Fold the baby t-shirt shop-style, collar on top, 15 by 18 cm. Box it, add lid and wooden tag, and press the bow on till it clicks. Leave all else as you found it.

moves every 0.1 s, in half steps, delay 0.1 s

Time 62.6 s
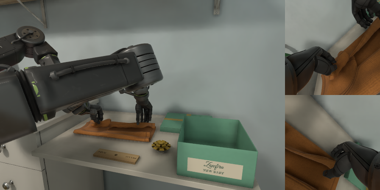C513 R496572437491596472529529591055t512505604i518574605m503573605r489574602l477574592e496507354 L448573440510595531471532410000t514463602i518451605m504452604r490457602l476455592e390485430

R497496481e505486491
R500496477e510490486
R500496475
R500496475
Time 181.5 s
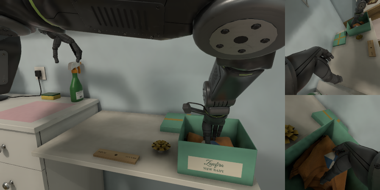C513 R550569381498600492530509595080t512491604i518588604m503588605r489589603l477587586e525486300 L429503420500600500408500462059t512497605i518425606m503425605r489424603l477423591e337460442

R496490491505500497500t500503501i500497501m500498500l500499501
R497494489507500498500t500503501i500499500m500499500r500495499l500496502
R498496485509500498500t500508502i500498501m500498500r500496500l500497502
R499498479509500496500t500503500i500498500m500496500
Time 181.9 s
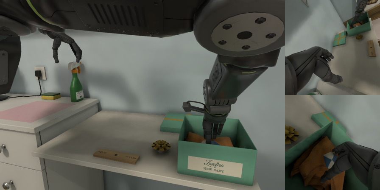C513 R550568380499600495530506595080t512493604i518585606m503587605r490586603l477585587e525486298 L429503420500600500408500462059t512497605i518425606m503425605r489424603l477423591e337460442

R498498477509500496500t500503501i500501500m500499500r500498500l500499500
R498498477509500496500t500498499i500502499m500499500
R497498479511500499500t500502499i500497499m500496500r500497500l500498501
R499498481509500498500i500497500r500498500
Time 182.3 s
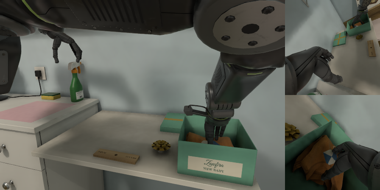C513 R551568376501600500530500595074t512497605i518584606m503584605r490582602l477582589e524485294 L429503420500600500408500462059t512497605i518425606m503425605r489424603l477423591e337460442

R498500485509500498500i500496500m500496500
R499504489507500498500t500504500
R498508493507500498500t500501500i500499500m500499500r500499500
R497512495i500499500m500499500l500499500
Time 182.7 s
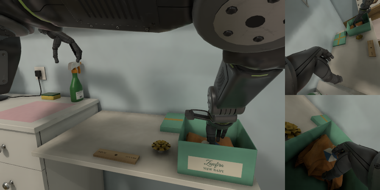C513 R551568374501600505530495595067t512500604i518580606m503580605r490580602l477581589e523484291 L429503420500600500408500462059t512497605i518425606m503425605r489424603l477423591e337460442

R497516495502500499500t500499500
R499514498502500499500
R499512498502500499500
hold
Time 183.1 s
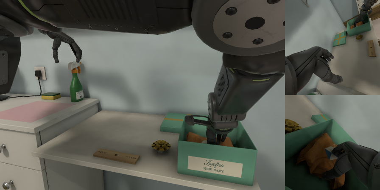C513 R551571373502600508530492595066t512500604i518579606m503579605r490579602l477580589e523485291 L429503420500600500408500462059t512497605i518425606m503425605r489424603l477423591e337460442

hold
hold
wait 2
R498502499
R498506499
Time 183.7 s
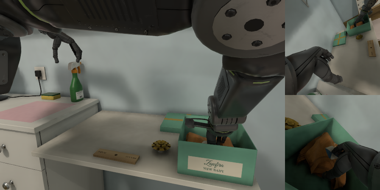C513 R551572373503600508530491595066t512500604i518579606m503579605r490579602l477580589e523486291 L429503420500600500408500462059t512497605i518425606m503425605r489424603l477423591e337460442

R498510499
R501510498
R501512498
R501512498
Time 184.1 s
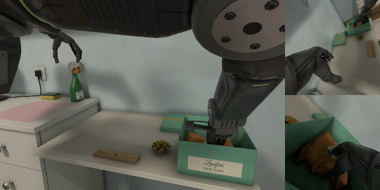C513 R551574373503600508530491595066t512500604i518579606m503579605r490579602l477580589e523486292 L429503420500600500408500462059t512497605i518425606m503425605r489424603l477423591e337460442

R501512498
R501510498
hold
hold
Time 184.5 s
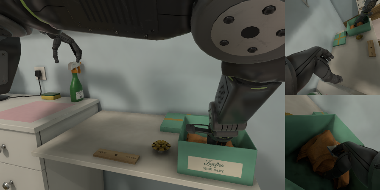C513 R551576373503600509530491595066t512500604i518579606m503579605r490579602l477580589e523487293 L429503420500600500408500462059t512497605i518425606m503425605r489424603l477423591e337460442

hold
Ri500499499m500499500
R498502499t500498500i500502499m500502500r500502500l500502500
Rt500497500
R497502497i500502500
Rt500498500m500502500
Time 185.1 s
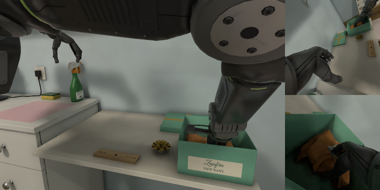C513 R551576373503600509530491595068t512499604i518580605m504580605r490581602l477581589e523487294 L429503420500600500408500462059t512497605i518425606m503425605r489424603l477423591e337460442

Rt500497500i500503501m500503500r500502500l500501500
Rt501496500i500503501m500504500r500502500l500502499
R499502498i500503500r500502500
Rm499503500
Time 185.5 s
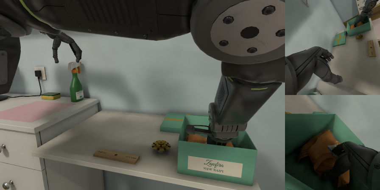C513 R551576373503600509530491595075t512495605i518583606m504583605r490583602l477582589e523487293 L429503420500600500408500462059t512497605i518425606m503425605r489424603l477423591e337460442

Rt500497499i499504499m499505500r500503500l499503499
Rt500499500
R496500499t500498500i500505499m500506500r500504500l499503498
R497500497m500505500l500502499
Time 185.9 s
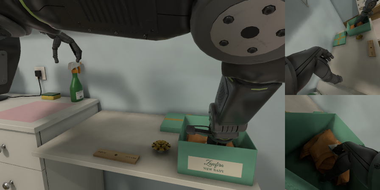C513 R551576372503600509530491595080t513492604i517587605m503587605r490586602l476585588e523487293 L429503420500600500408500462059t512497605i518425606m503425605r489424603l477423591e337460442

R497500497500500500500l500502499
Rm500502500l500501500
Rt500498499i500502499m500503500r500502500l500502499
hold
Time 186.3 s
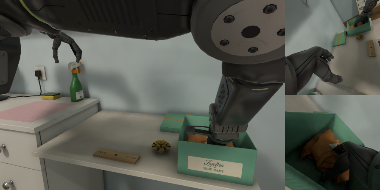C513 R551576372503600509530491595080t513492604i517589604m503590605r490588602l476587586e523487293 L429503420500600500408500462059t512497605i518425606m503425605r489424603l477423591e337460442

R496500499
hold
hold
Rm501500500
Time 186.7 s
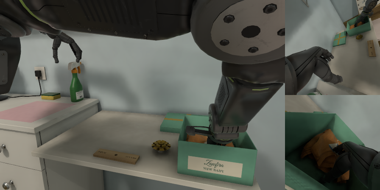C513 R551576372503600509530491595080t513490603i517589604m503592605r490590602l476588586e523487293 L429503420500600500408500462059t512497605i518425606m503425605r489424603l477423591e337460442

Ri501502499
hold
Rm500499500
Ri501503499
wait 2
Rm500499500
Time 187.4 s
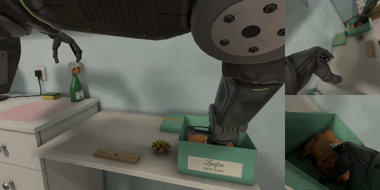C513 R551576372503600509530491595080t513490603i518591603m503591605r490590602l476588586e523487293 L429503420500600500408500462059t512497605i518425606m503425605r489424603l477423591e337460442

hold
Rm500498500
Ri500499500
hold
Ri499499500
Rm501498500
Ri499499501
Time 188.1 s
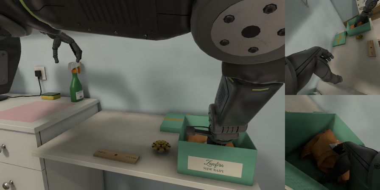C513 R551576372503600509530491595080t513490603i518591603m503590605r490590602l476588586e523487293 L429503420500600500408500462059t512497605i518425606m503425605r489424603l477423591e337460442

Ri500498501m501498501
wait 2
Ri500498500
Rm500498500
hold
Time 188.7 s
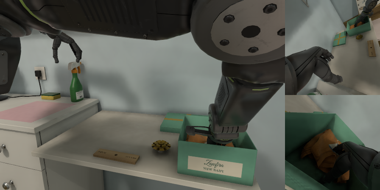C513 R551576372503600509530491595080t513490603i518588604m504589605r490590602l476588586e523487293 L429503420500600500408500462059t512497605i518425606m503425605r489424603l477423591e337460442

Ri500498500
Ri500496501
Ri500495502m500499501
Ri500494502
Ri500494502
Ri500494501
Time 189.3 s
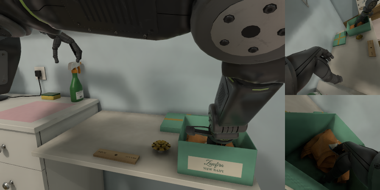C513 R551576372503600509530491595080t513490603i517585605m504589606r490590602l476588586e523487293 L429503420500600500408500462059t512497605i518425606m503425605r489424603l477423591e337460442

Ri500494501m499499500
Rm499500500
hold
Ri500495501
hold
hold
Ri500495501m500501500
hold
hold
hold
hold
hold
Rm500502499
hold
hold
hold
hold
Rm500501500
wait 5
Ri501496501m500501501
hold
hold
hold
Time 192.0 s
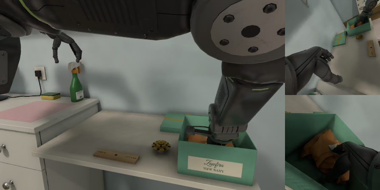C513 R551576372503600509530491595080t513490603i518580606m504590606r490590602l476588586e523487293 L429503420500600500408500462059t512497605i518425606m503425605r489424603l477423591e337460442

hold
Ri500497500
Rm500501499
hold
hold
Ri500497501
hold
hold
hold
Rm499500500
hold
Ri500498500
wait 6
Ri500497501m500500501
hold
hold
hold
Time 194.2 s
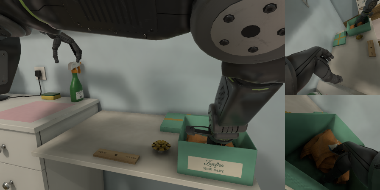C513 R551576372503600509530491595080t513490603i517581606m503590606r490590602l476588586e523487293 L429503420500600500408500462059t512497605i518425606m503425605r489424603l477423591e337460442

Ri500498500
hold
Ri500499500
Rm501500499
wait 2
R500498500493500502500
R500494500489500503500
R498492499484500504500
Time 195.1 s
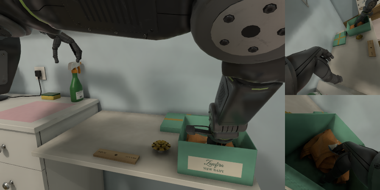C513 R551576372502600506530493595080t513490603i518581606m504590605r490590602l476588586e523487293 L429503420500600500408500462059t512497605i518425606m503425605r489424603l477423591e337460442

R498492499484500504500t500502501i499496501m500497500r500497500l500498501
R498494501m499496501
R499496504t500506502i500497501m499496501
R500498506i500502500m500499501r500494500l500496502
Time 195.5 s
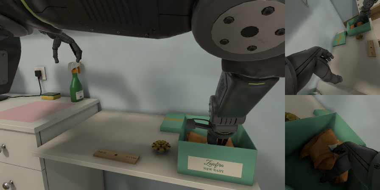C513 R551575372500600500530500595080t513491604i517580607m503587605r490588602l476586587e524486294 L429503420500600500408500462059t512497605i518425606m503425605r489424603l477423591e337460442

R500500506t500510502i501501500m500498500r500493500l500495503
R500500506t500504500i501501499m500496500r500496500l500499501e505498514
R500500506502500501500i500502499m500496500r500497500l500500501
R500502506504500499500t499500499i500501499m500495500l500498501
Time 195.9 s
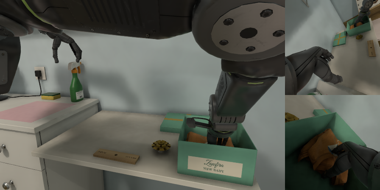C513 R552575373500600500530500595070t513499605i518579607m504585605r490582602l476583588e524487295 L429503420500600500408500462059t512497605i518425606m503425605r489424603l477423591e337460442

R499504502507500498500i500503499m500499500r500497500l500496502
R498504499509500496500t500508501i500498500m500498500r500497500l500496502
R497504497509500496500t500502500i500499499m500496500l500499500
R498502499507500498500t500503500i501500500m500498500r500498500l500498501
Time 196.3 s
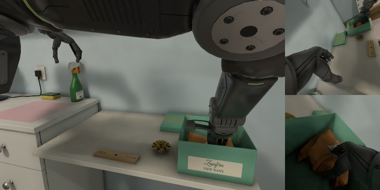C513 R552575374502600505530495595064t513503605i517579606m504581605r490578602l476579590e524486295 L429503420500600500408500462059t512497605i518425606m503425605r489424603l477423591e337460442

R499502502t500509500i500497500m500497500r500498500l500498501
R499500504t501518499i500492501m500494500r500497500l500498501
R499500504t501517499i500491500r500497500l500498501
R499500504t501514498i500490500m500492500r500495500l500496501
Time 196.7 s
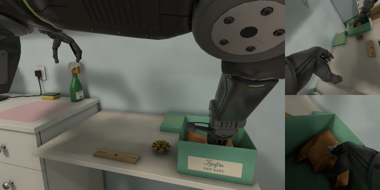C513 R552575375502600507530493595046t513517605i517574606m504576605r490576602l477577591e524487295 L429503420500600500408500462059t512497605i518425606m503425605r489424603l477423591e337460442

Rt500507499i500491499m500492500r500491500l500492501
R498500499t500502499m500492500r500490500l500491500
Rt499499500i500495499m500493500r500490500l500491500
Rt499498500i500496500m500494500r500492500l500493499
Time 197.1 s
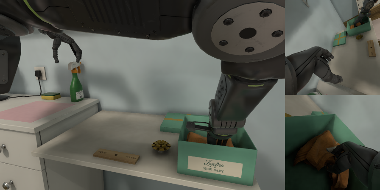C513 R552575375502600507530493595033t514522603i517566605m504569605r490566602l477566592e524487296 L429503420500600500408500462059t512497605i518425606m503425605r489424603l477423591e337460442

Rt499497501
Rr500496500l500497500
Rm500497500
Rr500498500l500498500
Rr500498500
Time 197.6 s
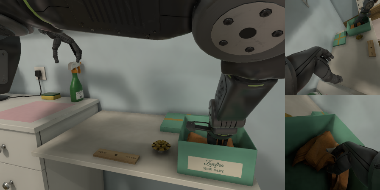C513 R552575375502600507530493595033t513519604i517564605m504565605r490560602l477561592e524487296 L429503420500600500408500462059t512497605i518425606m503425605r489424603l477423591e337460442

hold
Rl500499500
hold
Rm500498500
Rr499499500
hold
Rr500498500
R499500498498500499500i500499500
R498498499491500502500
R498498499486500505500
R499496502480500505500
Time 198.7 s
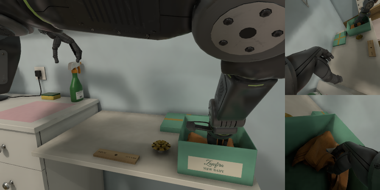C513 R552575375502600506530494595032t513519604i517564605m504564605r490558602l477559591e524487296 L429503420500600500408500462059t512497605i518425606m503425605r489424603l477423591e337460442

R499494502478500506500
R499494502478500506500
R499494502478500506500i500499500
R499494502479500507500
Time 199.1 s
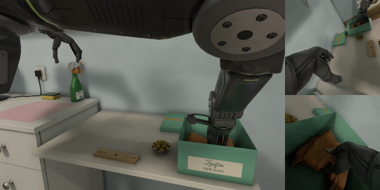C513 R552574375498600492530508595032t513519604i517564605m504563605r490557602l477559591e525486299 L429503420500600500408500462059t512497605i518425606m503425605r489424603l477423591e337460442

R498496501484500506500
hold
R498498499i500499500l500499500
hold
